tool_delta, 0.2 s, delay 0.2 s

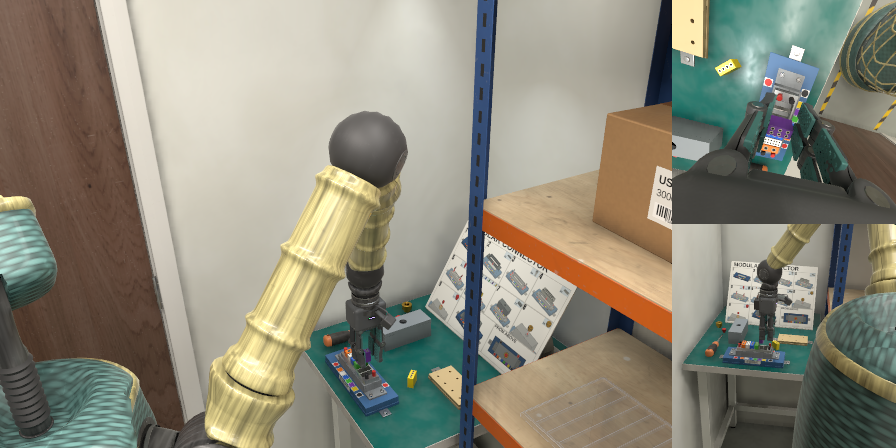R 24 889 1160, -1 100 1, -90 -1 -43, 31. Camera 1009, -2 43 90, 100 6 0

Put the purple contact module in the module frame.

R500499505501501501469
